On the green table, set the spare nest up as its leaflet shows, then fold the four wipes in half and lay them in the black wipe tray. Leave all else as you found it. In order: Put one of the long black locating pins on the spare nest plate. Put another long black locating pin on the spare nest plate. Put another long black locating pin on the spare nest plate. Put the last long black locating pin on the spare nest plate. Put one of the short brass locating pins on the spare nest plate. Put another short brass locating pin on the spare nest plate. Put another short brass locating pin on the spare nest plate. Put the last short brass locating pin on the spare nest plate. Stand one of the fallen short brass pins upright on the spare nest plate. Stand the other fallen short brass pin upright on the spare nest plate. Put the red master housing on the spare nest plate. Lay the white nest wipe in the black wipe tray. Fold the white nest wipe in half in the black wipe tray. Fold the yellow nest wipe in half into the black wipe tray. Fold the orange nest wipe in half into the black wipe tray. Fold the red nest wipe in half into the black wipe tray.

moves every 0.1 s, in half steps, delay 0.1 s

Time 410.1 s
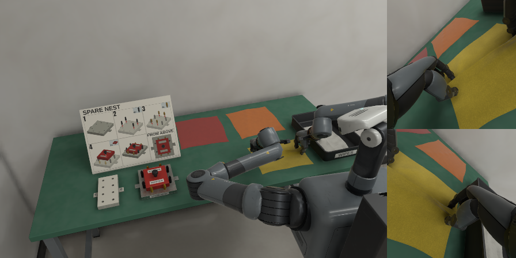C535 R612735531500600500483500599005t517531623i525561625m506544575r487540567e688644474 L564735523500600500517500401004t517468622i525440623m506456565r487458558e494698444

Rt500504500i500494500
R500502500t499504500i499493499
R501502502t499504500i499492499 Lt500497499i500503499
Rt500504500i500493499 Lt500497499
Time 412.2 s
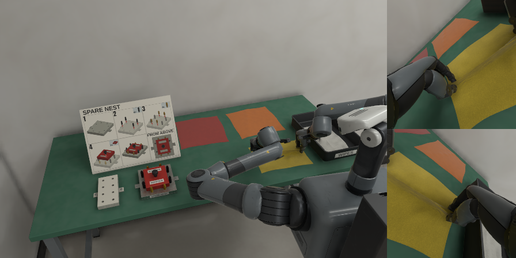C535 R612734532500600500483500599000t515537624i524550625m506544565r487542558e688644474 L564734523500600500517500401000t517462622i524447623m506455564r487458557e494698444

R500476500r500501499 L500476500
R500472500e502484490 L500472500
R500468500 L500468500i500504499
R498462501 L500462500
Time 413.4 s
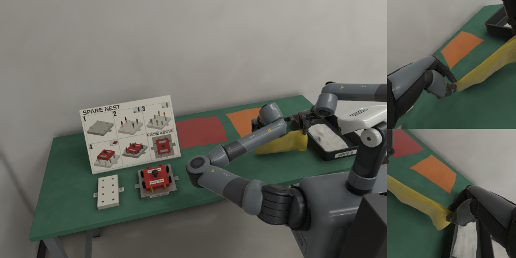C535 R611705531500600500486500599000t515537624i524550625m506545564r486543556e692635466 L563705523500600500515500401000t517461622i524446623m506455563r486457557e495685449

R483472475500514500500 L479472502500516500500t501495499
R477482471499518498500 L473482503497520499500
R473486468497522499500 L471488504497522499500
R473488466498522501500e465474500 L474490505500522500500
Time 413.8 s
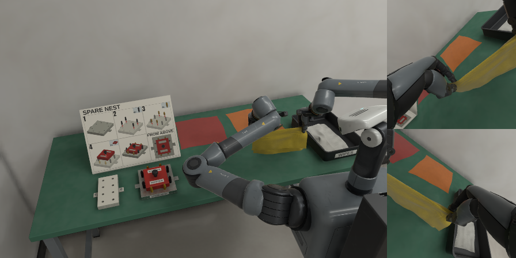C535 R608700526500600499497501600000t515537624i524550625m506545564r486543556e689632466 L559700523500600499503499400000t517460622i524446623m506455563r486457557e492684446

R473488466498522501500 L474490505500522500500
R473488466497522499500 L473488503497522499500
R473490466497522499500 L476488504497522499500
R470490465498522501500 L476490504498522501500
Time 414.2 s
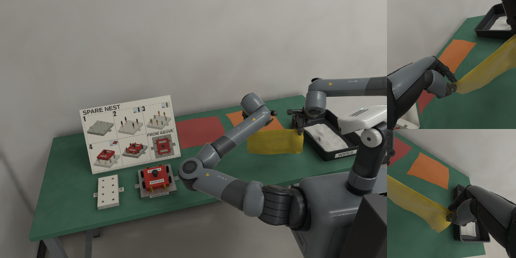C535 R601698518500600498514502599000t515537624i524550625m506545564r486543556e681627466 L553698524500600498486498401000t517460622i524446623m506455563r486457557e489683442

R468490466498522501500 L476490504498520501500
R468488466498522501500 L479488502498522501500
R469488468498522501500 L479488502498522501500
R466488466498522501500 L479490502498522501500
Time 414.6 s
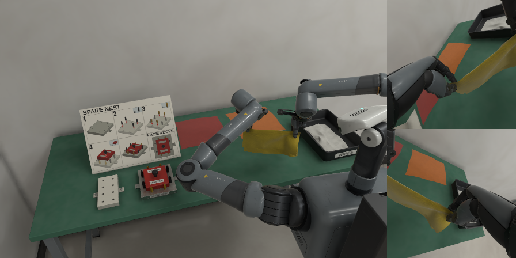C535 R594695510499600496533504594000t515537624i524550625m506545564r486543556e671623467 L547695525499600496467496406000t517460622i524446623m506455563r486457557e487681439

R466490466498522501500 L480490504500522500500
R466490466498520501500 L482490503500522500500
R464488467498520501500 L483488501498520501500
R465488469498522501500 L483488501498520501500
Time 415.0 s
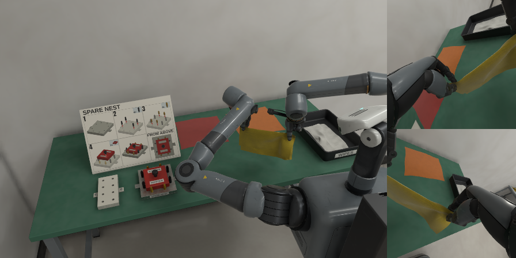C535 R587693504498600496546505589000t515537624i524550625m506545564r486543556e663622467 L544693526498600496454496411000t517460622i524446623m506455563r486457557e486681438

R469490472498520501500 L486490502498520501500
R469492474498518501500e457492492 L487490501498518501500
R471492478500516500500 L489492500498518501500
R474492479500514500500 L491494499498516501500
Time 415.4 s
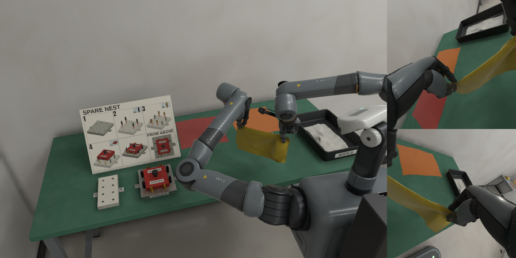C535 R580691498497600495559506581000t515537624i524550625m506545564r486543556e653620466 L540691526497600495441494419000t517460622i524446623m506455563r486457557e487680439

R476494480498514501500 L491494499500512500500
R480494484498512501500 L494494500500512500500
R484494487500510500500 L494494500498510501500
R486496488500508500500 L496494500498508501500
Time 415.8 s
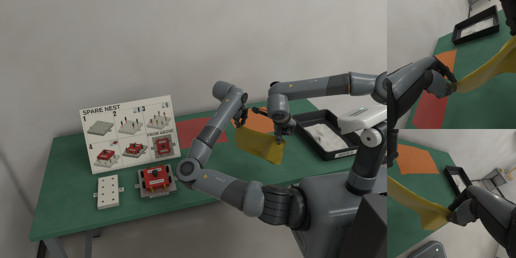C535 R574689494496600495567506574000t515537624i524550625m506545564r486543556e645620465 L538690526496600495433493426000t517460622i524446623m506455563r486457557e487680440

R489498489498506501500 L496496500500506500500
R491496493499504503500 L497498499501506502500
R494498496501504502500 L499498498
L500498500
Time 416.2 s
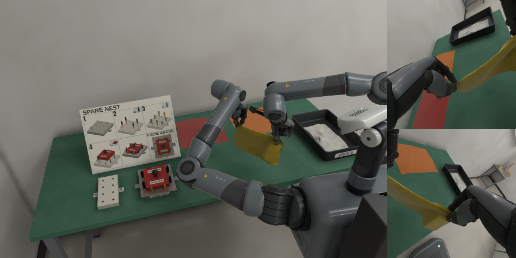C535 R572689492495600495570507571000t515537624i524550625m506545564r486543556e643620464 L538689526495600495430493429000t517460622i524446623m506455563r486457557e488679441

R499500498
hold
hold
hold
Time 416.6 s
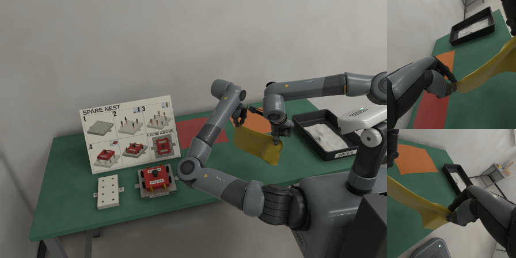C535 R572689492495600495570507571000t515537624i524550625m506545564r486543556e643620464 L538689526495600495430493429000t517460622i524446623m506455563r486457557e488679441

hold
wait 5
B501500499
B504500492
B509500478
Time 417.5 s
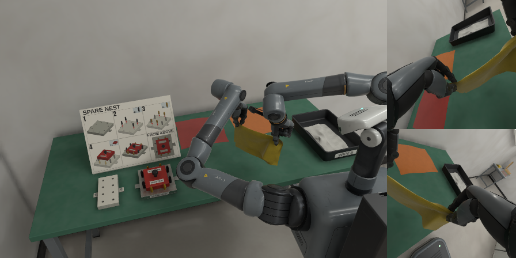C535 R573689492495600495570507571000t515537624i524550625m506545564r486543556e643620465 L538689527495600495430493429000t517460622i524446623m506455563r486457557e488679442

R502500504 B515499462
R505502507 L507502506 B521499449
R507502506 L507502506498502501500 B526499440
B530498434
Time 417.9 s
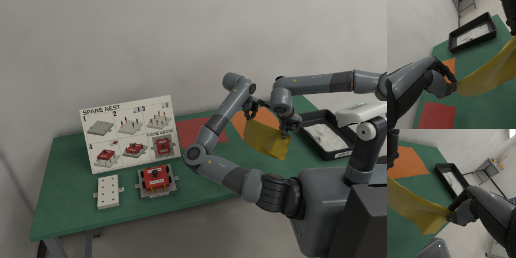C535 R585689503494600496578507562000t515537624i524550625m506545564r486543556e650620466 L555689541495600496422493438000t517460622i524446623m506455563r486457557e493679459

L502500499 B531498428
B532498428
R504498498500502500500 L504498498 B531498430
L502498499 B530498432
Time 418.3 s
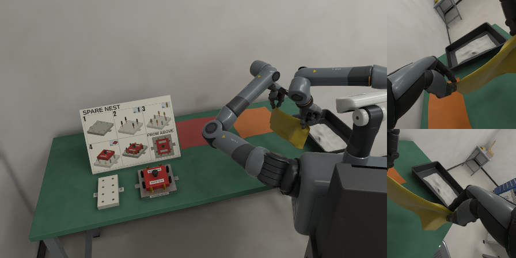C535 R611689518494600497590507543000t515537624i524550625m506545564r486543556e666620469 L590689562493600497410493457000t517460622i524446623m506455563r486457557e511679494

B526498439
R499500498 Le494494496 B522499450
L497498497 B517499463
R494498496 L494496496 B512499475
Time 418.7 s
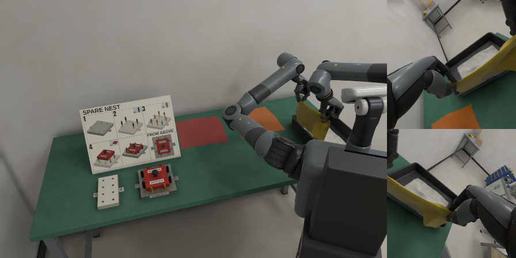C535 R635689527493600498597507525000t514537624i524550625m506545564r486543556e682620468 L623689574493600498404492475000t517460622i524446623m506455563r486457557e536678526

B505499488
R495498498500498500500 L495498498501498497500
hold
hold
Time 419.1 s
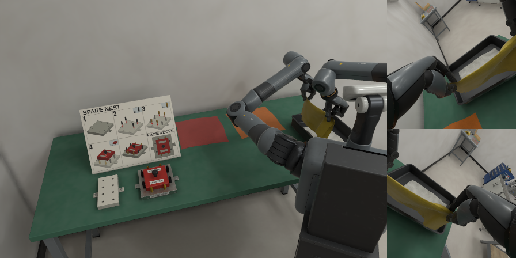C535 R637689527493600498597507524000t514537624i524550625m506545564r486543556e683620467 L626689575493600498403493476000t517460622i524446623m506455563r486457557e538678528

R503500501
hold
hold
hold
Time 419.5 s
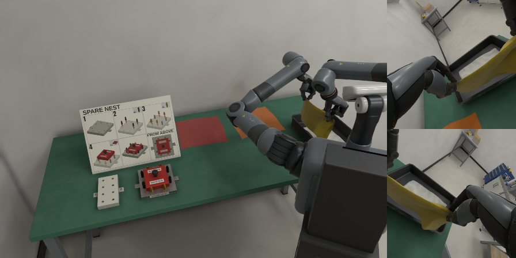C535 R637689528493600498597507524000t514537624i524550625m506545564r486543556e683620467 L626689575494600498403493476000t517460622i524446623m506455563r486457557e538678528

B500500500
hold
hold
hold
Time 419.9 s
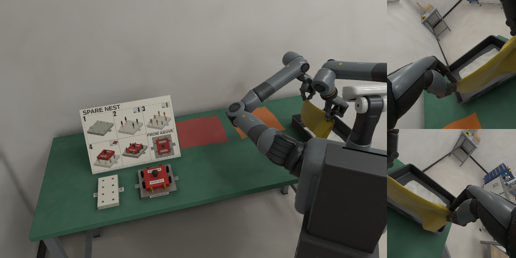C535 R637689527493600498597507524000t514537624i524550625m506545564r486543556e683620467 L626689575494600498403494476000t517460622i524446623m506455563r486457557e538678528

hold
hold
hold
R500502500 L502502499
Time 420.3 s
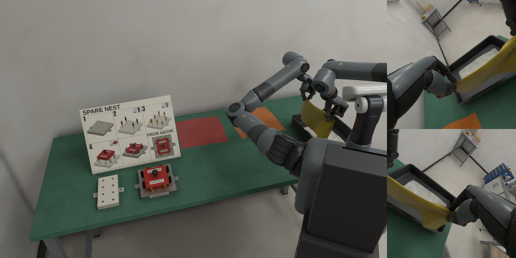C535 R637689527493600498597507524000t514537624i524550625m506545564r486543556e683620467 L626689575494600498403494476000t517460622i524446623m506455563r486457557e538678528

R502504499 L502506499
R502510499 L504510500
R504514500 L507512501
R506518500 L507518501
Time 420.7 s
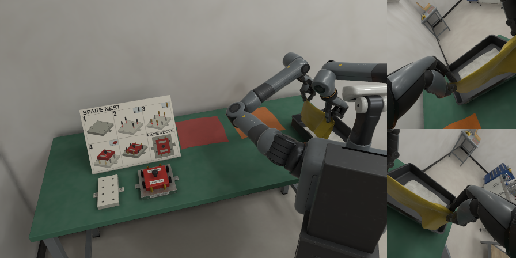C535 R637690527493600498597507524000t514537624i524550625m506545564r486543556e683620468 L626691575494600498403494476000t517460622i524446623m506455563r486457557e538679528

R506522500 L509522501
R506526500 L512526502501502502500
R507530501 L514530503
R509534501 L514532503
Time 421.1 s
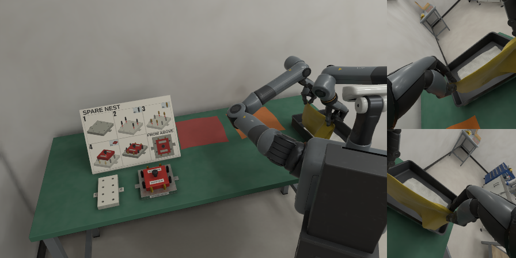C535 R639697527493600498597507524000t514537624i524550625m506545564r486543556e685622469 L629697575493600499403493477000t517460622i524446623m506455563r486457557e539682528

R509534501500502500500 L514532503
R509532501 L513532501
R509532501 L513532501500500500500
R512532502 L512532502
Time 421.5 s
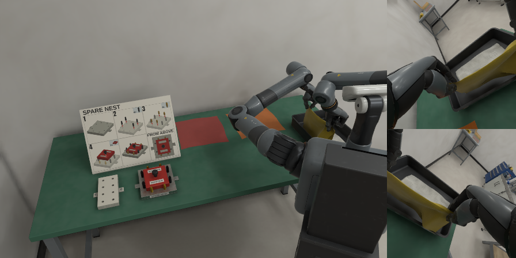C535 R641704528493600498597507523000t514537624i524550625m506545564r486543556e686625471 L632704576493600498403493477000t517460622i524446623m506455563r486457557e541685529

R512532502499500503500 L510532502499500503500
R514528503500500504500 L515528505500500504500
R519522505500500506500 L521524504500500504500
R524520505499500507500 L524520505499500507500
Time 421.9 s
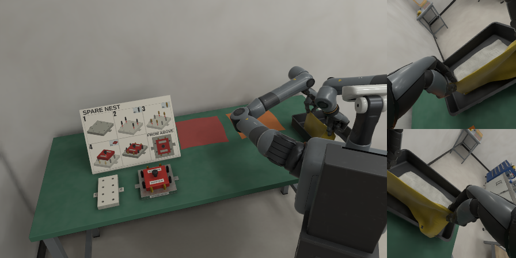C535 R644710528491600498597509523000t514537624i524550625m506545564r486543556e688627472 L635710576491600498403490477000t517460622i524446623m506455563r486457557e542687529

R526520506497500508500 L526518504499500507500
R526518506499500507500 L526518506499500507500
R526518504499500507500 L525518507499500507500
R524518505499500507500e522506495 L524518505499500507500
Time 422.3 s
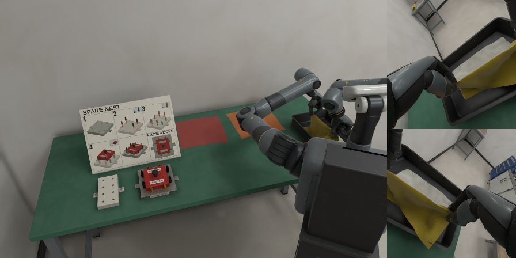C535 R650714530484599497596516523000t514537624i524550625m506545564r486543556e695630471 L641714578485599496404484477000t517460622i524446623m506455563r486457557e551687532

R524520505497500508500e520508496 L521520504499500509500
R522520506497500508500 L521518504499500509500
R521520504499500509500 L521520504497500508500
R521520504499500509500 L522520506497500508500
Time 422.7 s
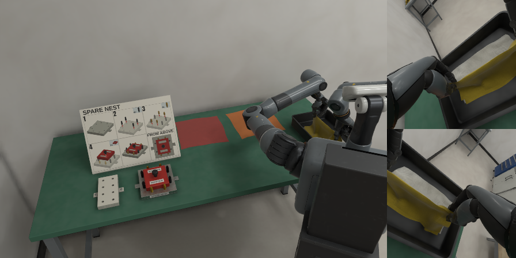C535 R654718531479598495595521522000t514537624i524550625m506545564r486543556e698632471 L645718579479598495405478477000t517460622i524446623m506455563r486457557e556688533

R521520504497500508500 L522520506499500509500
R521522504497500508500 L521520504499500509500
R519522505498500510500 L519522503499500509500
R517522504499500509500 L517522504499500509500
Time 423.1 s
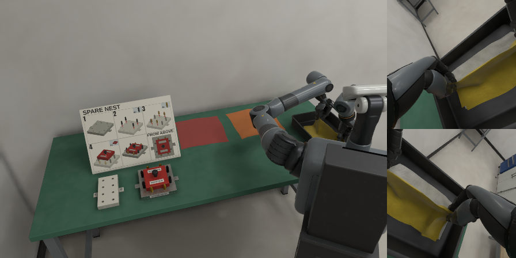C535 R658723532473596493593528522000t514537624i524550625m506545564r486543556e704635470 L649723580472596494407472478000t517460622i524446623m506455563r486457557e564687534

R517522504499500509500 L515522505497500508500
R514522503499500507500 L512520503497500508500
R512518503499500507500 L512518502499500507500
R509514501498500505500 L510514502500500504500
